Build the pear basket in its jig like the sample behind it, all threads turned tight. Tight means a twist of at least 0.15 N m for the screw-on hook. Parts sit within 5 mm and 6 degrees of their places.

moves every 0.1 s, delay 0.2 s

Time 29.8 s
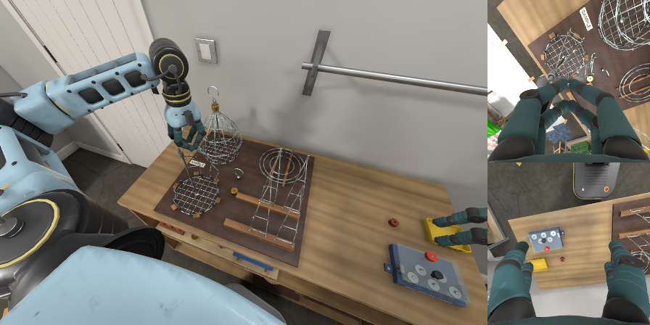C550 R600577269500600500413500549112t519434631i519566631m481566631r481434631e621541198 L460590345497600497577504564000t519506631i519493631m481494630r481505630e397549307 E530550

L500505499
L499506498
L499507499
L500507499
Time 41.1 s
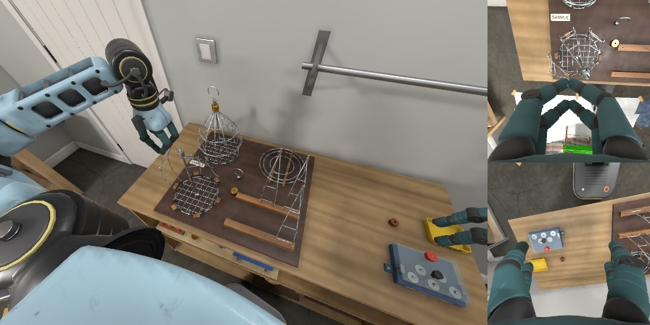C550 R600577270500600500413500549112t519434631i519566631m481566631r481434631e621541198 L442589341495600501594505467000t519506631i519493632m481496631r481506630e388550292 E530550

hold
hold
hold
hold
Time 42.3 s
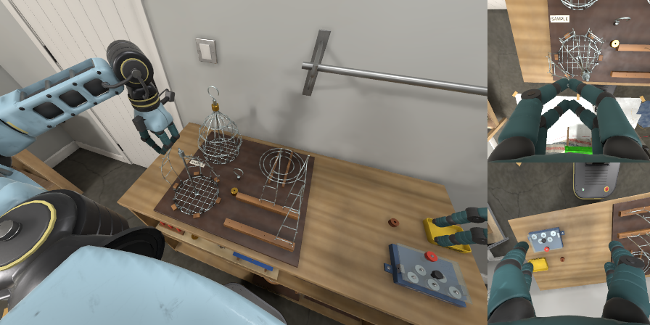C550 R600577270500600500413500549112t519434631i519566631m481566631r481434631e621541198 L442589341495600502594505466000t519506631i519494631m481496631r481506630e388550292 E530550

L500500499
L500501499
L500502499
L500502499
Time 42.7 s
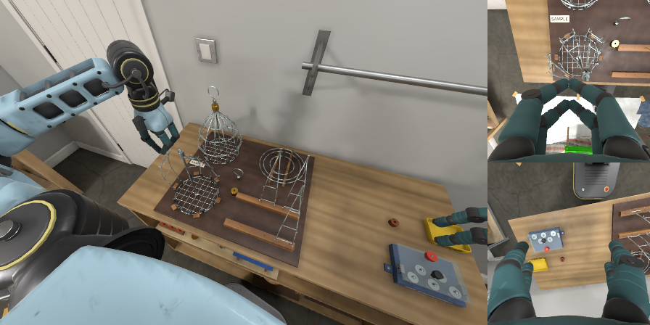C550 R600577270500600500413500549112t519434631i519566631m481566631r481434631e621541198 L443589341495600502594505466000t519506631i519494631m481496631r481506630e388550292 E530550

L499502499
hold
L499502499500500499500
L500503499
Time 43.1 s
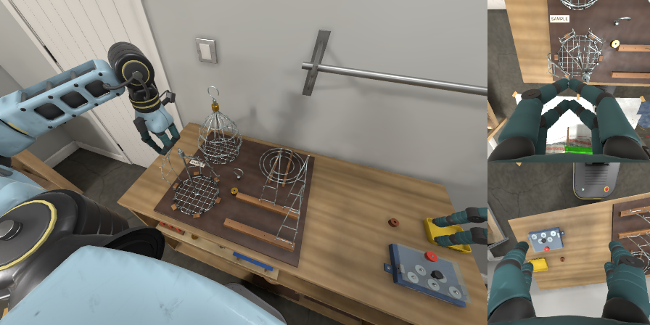C550 R600577270500600500413500549112t519434631i519566631m481566631r481434631e621541198 L442590341495600502594505466000t519506631i519494631m481496631r481506630e388550292 E530550

L500505499
L500506499
L500507499
L500507499
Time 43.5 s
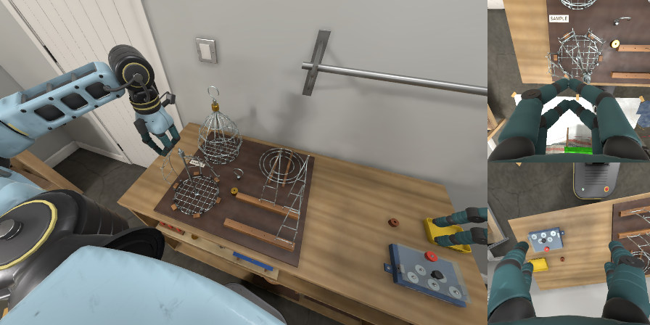C550 R600577270500600500413500549112t519434631i519566631m481566631r481434631e621541198 L442592342496600502594504466000t519506631i519494631m481496631r481506630e388550291 E530550

L500506499
hold
hold
hold
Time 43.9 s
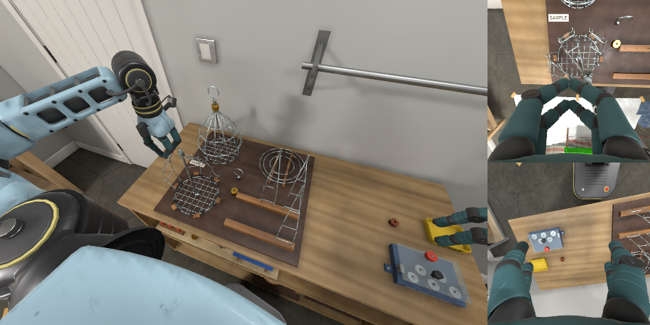C550 R600577270500600500413500549112t519434631i519566631m481566631r481434631e621541198 L443594342496600502594504466000t519506631i519494631m481496631r481506630e387550291 E530550

hold
L499496498
L499492498
L500489499
L500488499
L500491499
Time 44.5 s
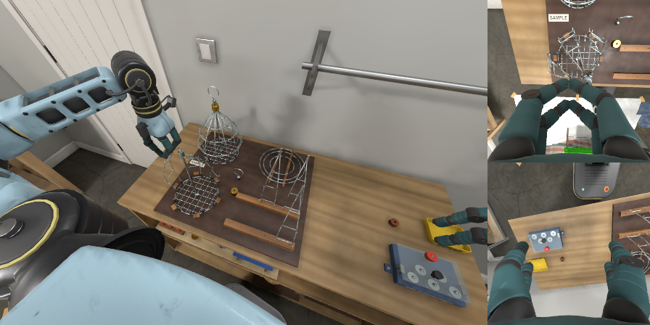C550 R600577270500600500413500549112t519434631i519566631m481566631r481434631e621541198 L442592341496600502594504466000t519506631i519494631m481496631r481506630e387550291 E530550

L500495499499500500500
hold
L499498499
hold
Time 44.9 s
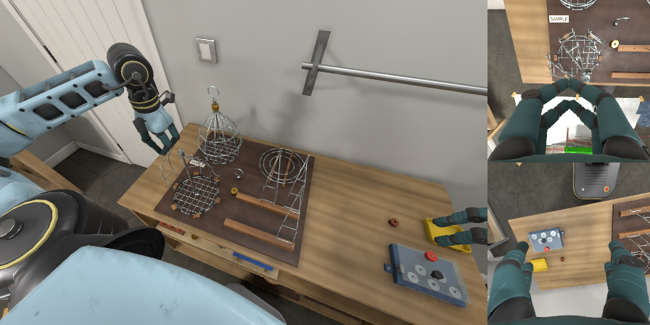C550 R600577270500600500413500549112t519434631i519566631m481566631r481434631e621541198 L442590342496600501594504466000t519506631i519494631m481496631r481506630e388550292 E530550

L499498499500500499500
L500499499499500499500
hold
hold
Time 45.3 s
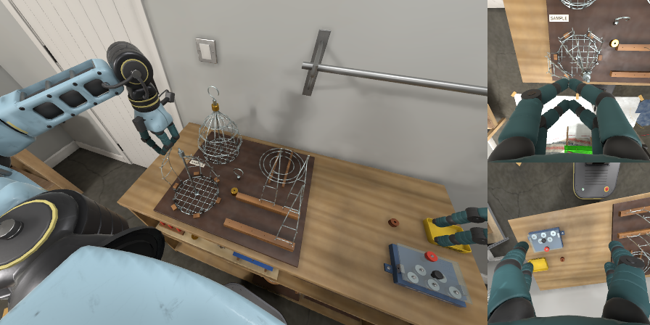C550 R600577270500600500413500549112t519434631i519566631m481566631r481434631e621541198 L442590342497600501594503466000t519506631i519494631m481496631r481506630e388550292 E530550

hold
L500500498
L500502498
L500504498501500500500
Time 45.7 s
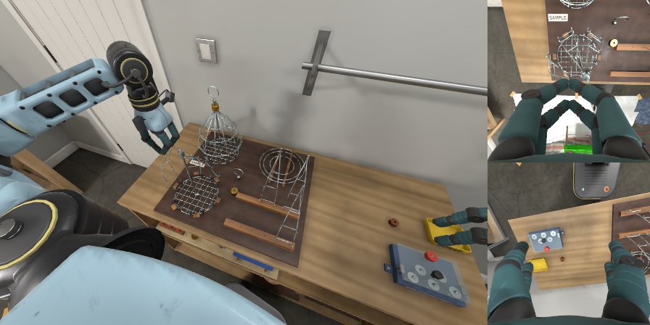C550 R600577270500600500413500549112t519434631i519566631m481566631r481434631e621541198 L442590342497600500594503466000t519506631i519494631m481496631r481506630e388550292 E530550

L500506498
L500506498
L500507499
L500506499
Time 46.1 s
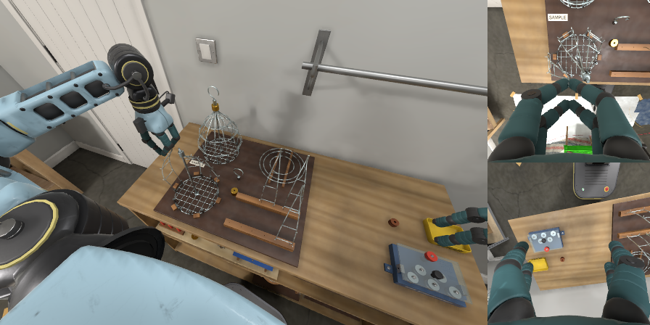C550 R600577270500600500413500549112t519434631i519566631m481566631r481434631e621541198 L442591341497600500594503466000t519506631i519494631m481496631r481506630e388550291 E530550

L500506499
hold
hold
hold
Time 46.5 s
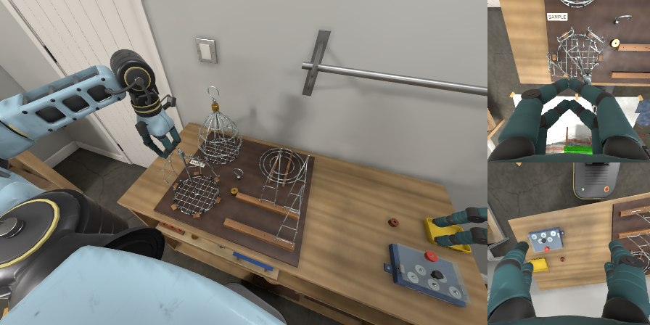C550 R600577270500600500413500549112t519434631i519566631m481566631r481434631e621541198 L442594341497600500594503466000t519506631i519494631m481496631r481506630e387550291 E530550

hold
L499500499t500494497i500511495m500509496r500491496
Lt500501500i500499500m500501500r500501500
Lt500502500i500498500m500498500r500502500
Lt500504500i500496500m500496500r500504500
Lt500508500i500492499m500491500r500506500
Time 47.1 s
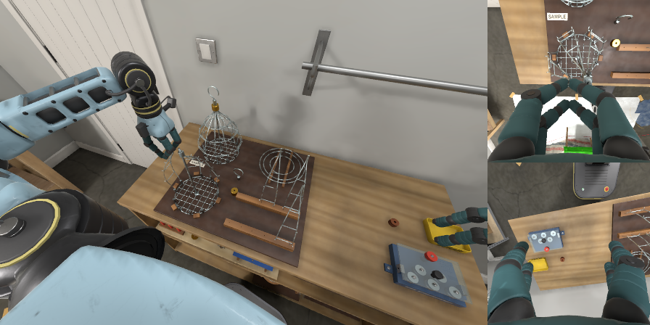C550 R600577270500600500413500549112t519434631i519566631m481566631r481434631e621541198 L442594341497600500594503466001t519508631i519491632m481494631r481509631e387550291 E530550

hold
Li500495499
hold
Lm500498500r500501500
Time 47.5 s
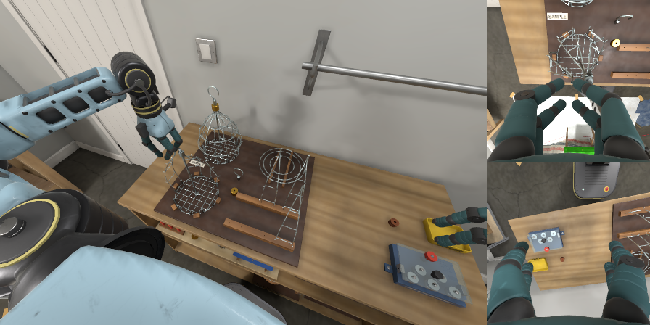C550 R600577270500600500413500549112t519434631i519566631m481566631r481434631e621541198 L442594341497600500594503466013t519514631i519485631m481487631r481514631e387550291 E530550

hold
L499499499i500501500
L498499499
L498497499
L499493499
L500487499t500501500
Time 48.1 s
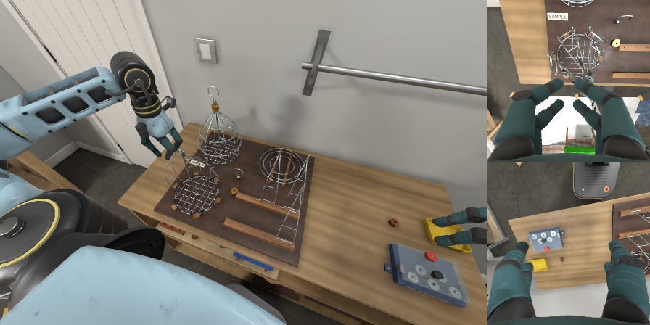C550 R600577270500600500413500549112t519434631i519566631m481566631r481434631e621541198 L442594341497600500594503466014t519515631i519485631m481485631r481515631e387550290 E530550

L501480499t500500499
L509476500500505500500t500499500
L523474502500513500500t500499500
L541479504500523500500
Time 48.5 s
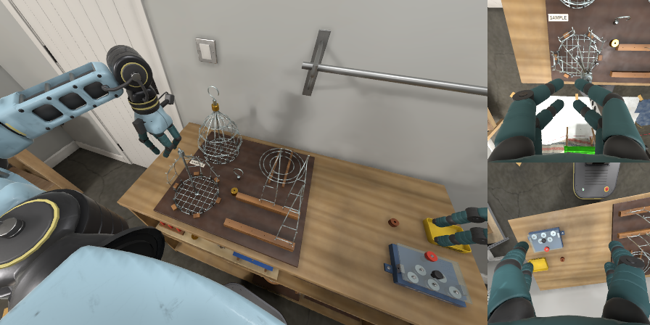C550 R600577270500600500413500549112t519434631i519566631m481566631r481434631e621541198 L442589342497600501594503466014t519516631i519485631m481485631r481515631e388550292 E530550

L557488505499531500500
L568497506499537499500
L573502506499540499500e544492550
L574504506500541499500e548491547
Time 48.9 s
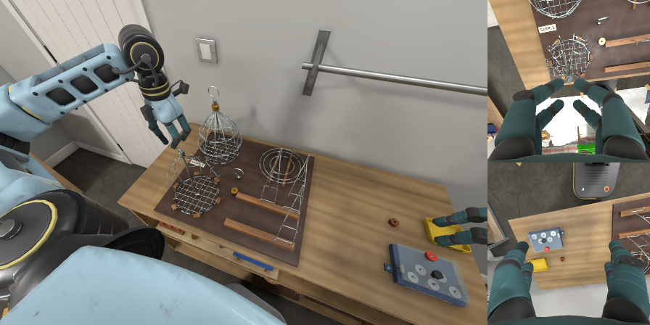C550 R600577270500600500413500549112t519434631i519566631m481566631r481434631e621541198 L459583344497600501578503438014t519515631i519485631m481485631r481515631e397548306 E530550

L574505506500541499500e552491543
L574507506500541499500e557493539
L575509506500541498500
L575510506500541498500
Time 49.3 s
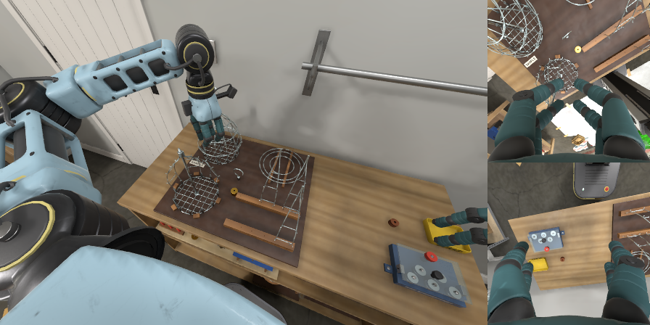C550 R600577269500600500413500549112t519434631i519566631m481566631r481434631e621541198 L481585346498600501546502411014t519515631i519485631m481485631r481515631e414545322 E530550

L574511506500541498500
L568510506500538499500
L559510505500533499500
L547508504500527499500
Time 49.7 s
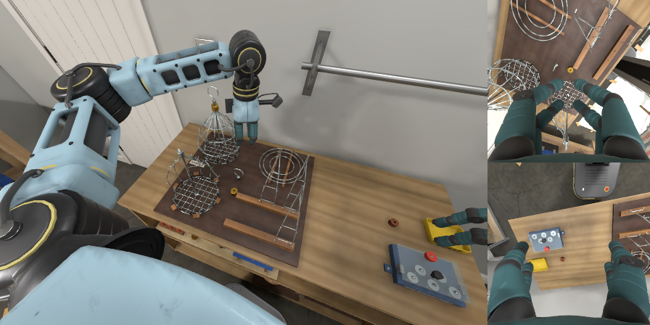C550 R600577269500600500413500549112t519434631i519566631m481566631r481434631e620541198 L506588348499600500500500400014t519515631i519485631m481485631r481515631e436545331 E530550

L535506503500520498500
L522504502500514498500
L511503501
L503501500501503499500
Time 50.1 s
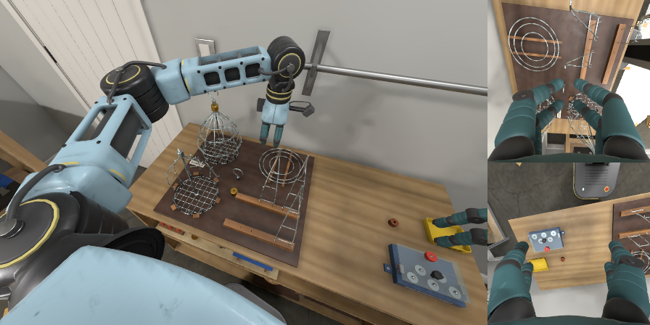C550 R600577269500600500413500549112t519434631i519566631m481566631r481434631e620541198 L522591350499600499468499405013t519515631i519485631m481485631r481515631e449546332 E530550

hold
hold
hold
hold
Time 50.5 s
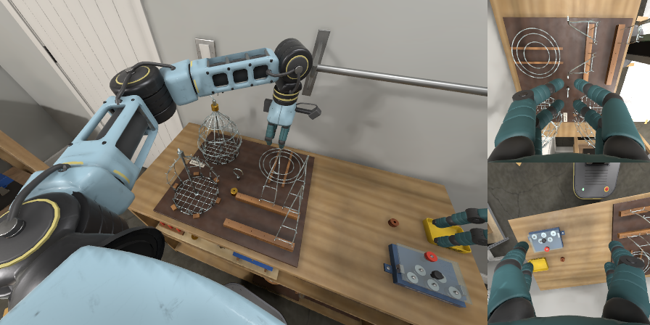C550 R600577269500600500413500549112t519434631i519566631m481566631r481434631e620541198 L524591350500600500465500406013t519515631i519485631m481485631r481515631e450546332 E530550

L498500500
hold
L497500500
hold
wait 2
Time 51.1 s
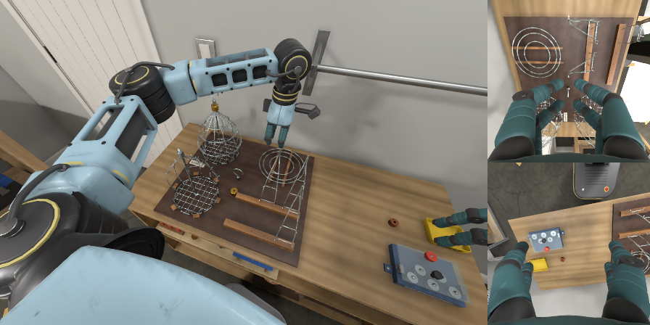C550 R600577269500600500413500549112t519434631i519566631m481566631r481434631e620541198 L523591350500600500466500406013t519515631i519485631m481485631r481515631e449546332 E530550

L499503499
L500508499
L500515499
L500520500
L499519500
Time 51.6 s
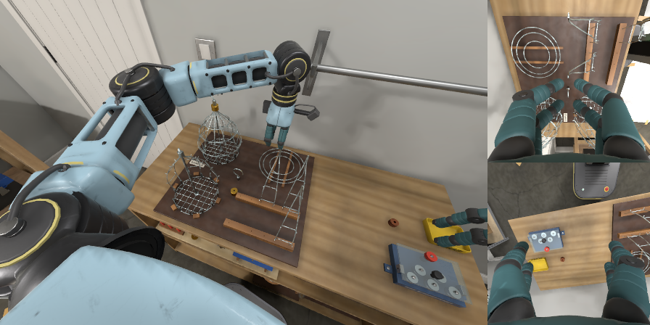C550 R600577269500600500413500549112t519434631i519566631m481566631r481434631e620541198 L524595350500600500466500406013t519515631i519485631m481485631r481515631e449547332 E530550

L499516499
L499509499
hold
hold
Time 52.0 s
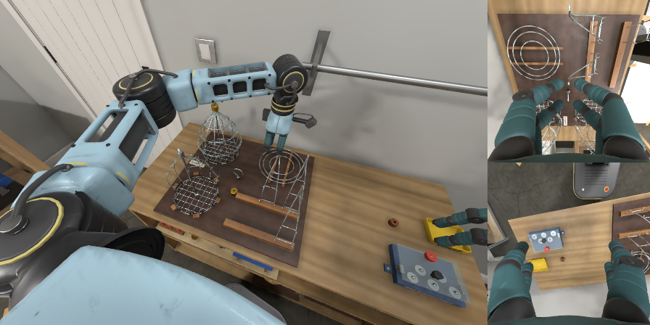C550 R600577269500600500413500549112t519434631i519566631m481566631r481434631e620541198 L524600350500600500466500406013t519515631i519485631m481485631r481515631e449549332 E530550

Lt500495500i500504500m500505500r500495500
hold
Lt500495500i500504500m500505500
Lt500495500i500504500m500506500r500495500
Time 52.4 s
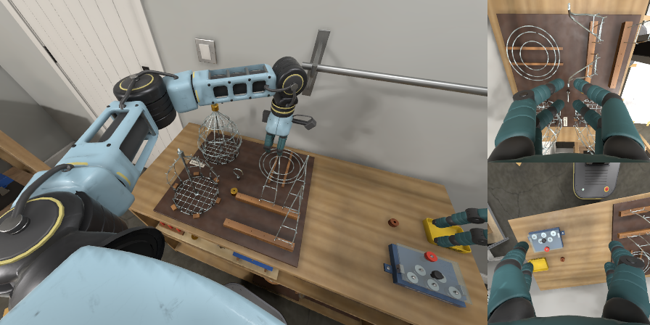C550 R600577269500600500413500549112t519434631i519566631m481566631r481434631e620541198 L524600350500600500466500406008t519512631i519487631m481488631r481512631e449549332 E530550

Lt500495500i500504500m500505500r500495500
Lt500495500i500504500m500505500
Lt500500499i500505500m500504500r500496500
L499496499t500496498i500506497m500507497r500494497
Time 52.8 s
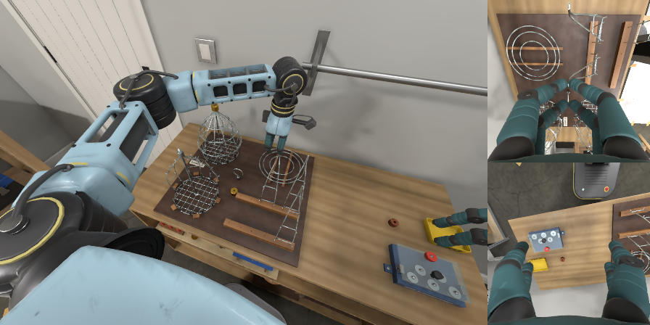C550 R600577269500600500413500549112t519434631i519566631m481566631r481434631e620541198 L524600350500600500466500406000t519507632i519491632m481493632r481507631e449549332 E530550

L499492499t500491495i500513493m500514492r500487493
L499487499t500486493i500518489m500519488r500482489
L499484499i500517491
L499483500t500488494m500518490
L499485500
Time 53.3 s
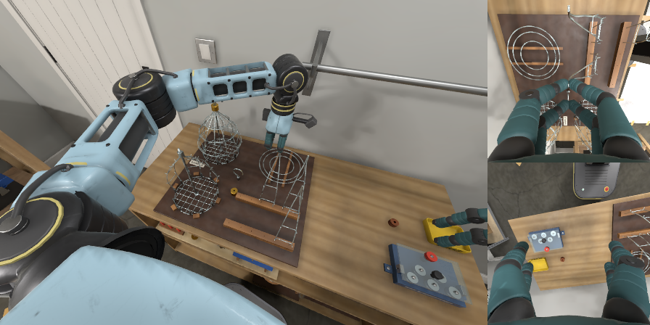C550 R600577269500600500413500549112t519434631i519566631m481566631r481434631e620541198 L524597350500600500466500406000t519506630i519493630m481495630r481506630e449548332 E530550

L499490499i500517491r500483491
L499494499
hold
hold
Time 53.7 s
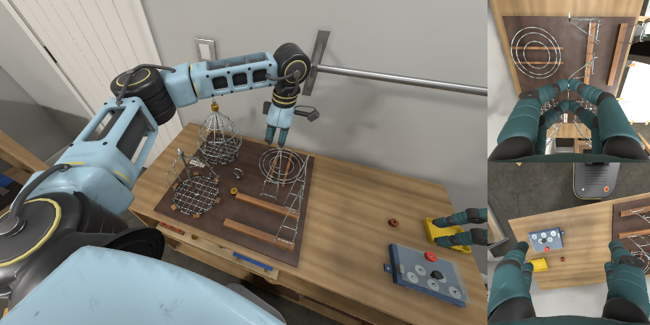C550 R600577269500600500413500549112t519434631i519566631m481566631r481434631e620541198 L524593350500600500466500406000t519506630i519493630m481495630r481506630e449547332 E530550

hold
L498498499500499500500
L497497498500498500500
L494495497500496500500
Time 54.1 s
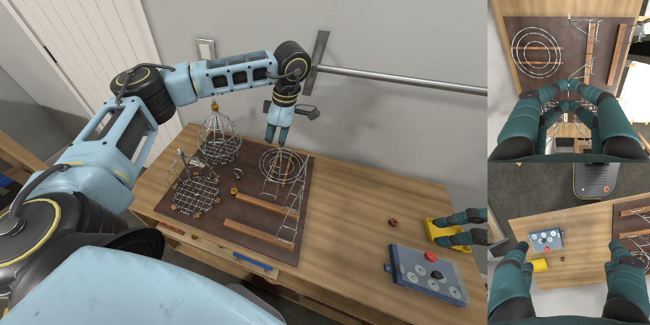C550 R600577269500600500413500549112t519434631i519566631m481566631r481434631e620541198 L524592350500600500466500406000t519506630i519493630m481495630r481506630e449547332 E530550

L490493496500494500500
L484491495500490500500
L479490494500486500500
L473490492500482500500
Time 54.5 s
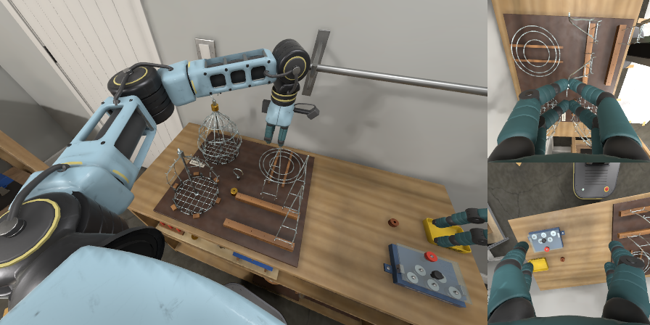C550 R600577269500600500413500549112t519434631i519566631m481566631r481434631e620541198 L521590349500600500472500404000t519506630i519493630m481495630r481506630e447546332 E530550

L467491490500479500500
L461493489500476500500e465497494
L458496488500474500500e460497491
L455498488500472500500
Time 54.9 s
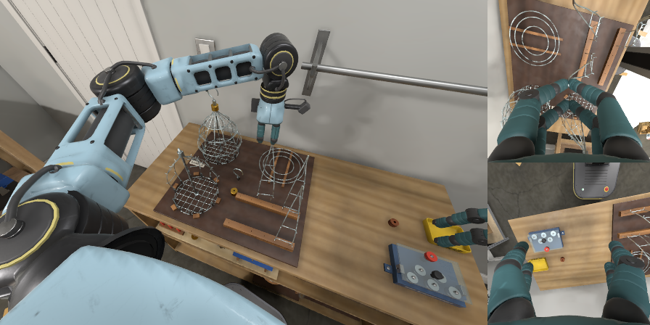C550 R600577269500600500413500549112t519434631i519566631m481566631r481434631e620541198 L513588347500600501491501400000t519506630i519493630m481495630r481506630e437545331 E530550

L454499488500472501500
L453500488500472501500
L454500489500472501500
L455500489500472501500
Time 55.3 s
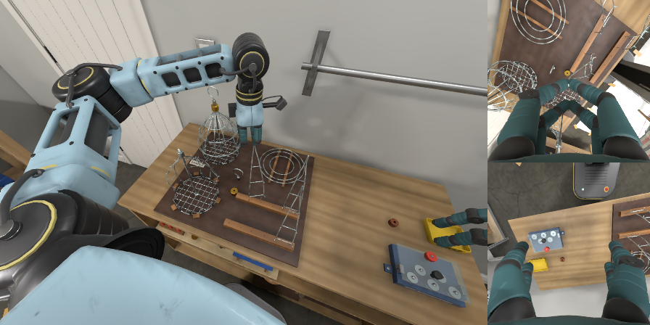C550 R600577269500600500413500549112t519434631i519566631m481566631r481434631e620541198 L498587343500600502523502403000t519506630i519493630m481495630r481506630e423545326 E530550

L456500490500472501500
L458500490500472501500
L459501491500472501500
L461501492500472501500
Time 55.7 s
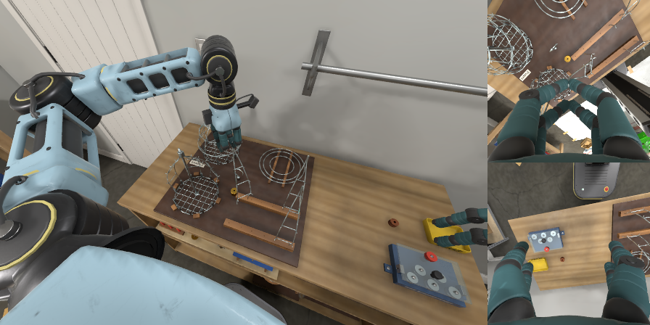C550 R600577269500600500413500549112t519434631i519566631m481566631r481434631e621541198 L484587340499600502553502415000t519506630i519493630m481495630r481506630e410546319 E530550

L462501493500472501500
L464501494500473501500
L466502494500475501500
L470503496500478501500
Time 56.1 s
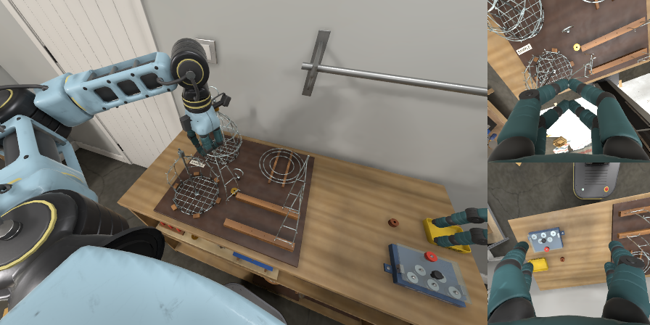C550 R600577269500600500413500549112t519434631i519566631m481566631r481434631e621541198 L470588337498600502577503437000t519506630i519493630m481495630r481506630e400548310 E530550

L473503497500482501500
L478503498500486501500
L483502498500489500500
L488502499500493500500
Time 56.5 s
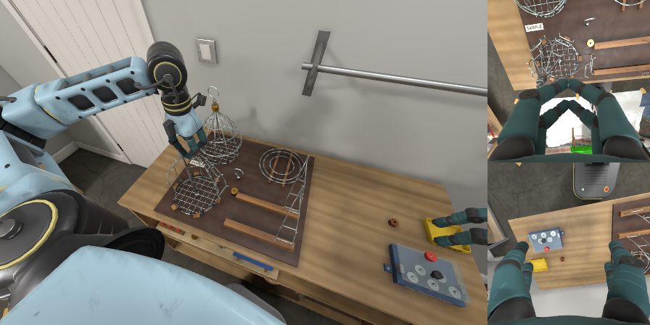C550 R600577269500600500413500549112t519434631i519566631m481566631r481434631e621541198 L460589336497600501592503460000t519506630i519493630m481495630r481506630e394549303 E530550

L492501500500496500500
hold
hold
hold
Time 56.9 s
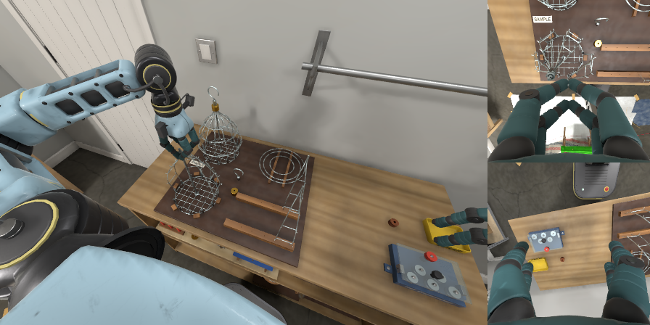C550 R600577270500600500413500549112t519434631i519566631m481566631r481434631e621541198 L456590336497600501594503466000t519506630i519493630m481495630r481506630e392549300 E530550

hold
hold
hold
L500499498
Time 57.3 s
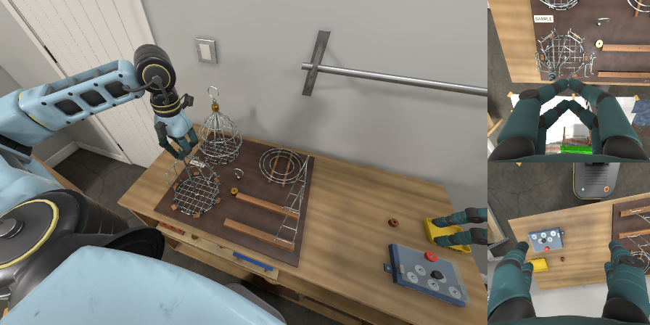C550 R600577269500600500413500549112t519434631i519566631m481566631r481434631e621541198 L456590337497600501594503466000t519506630i519493630m481495630r481506630e392549300 E530550

L501499498
hold
hold
hold
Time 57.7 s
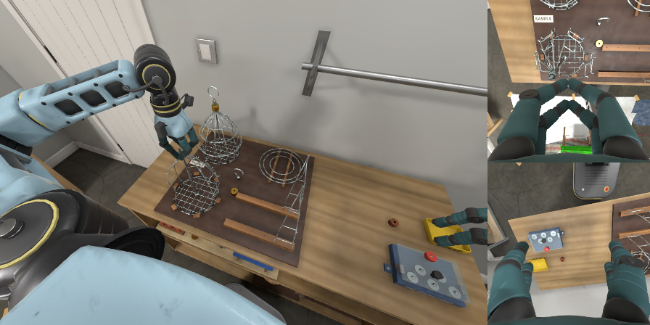C550 R600577269500600500413500549112t519434631i519566631m481566631r481434631e621541198 L456590336497600501594503466000t519506630i519493630m481495630r481506630e392549300 E530550

L499500499t500489495i500518490
hold
L499501499
hold
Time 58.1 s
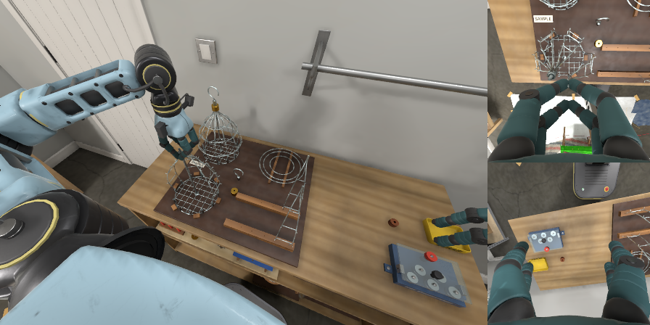C550 R600577269500600500413500549112t519434631i519566631m481566631r481434631e621541198 L456590336497600501594503466000t519506630i519493630m481495630r481506630e392549300 E530550

L500502499
hold
L500502499
L499501499501500500500
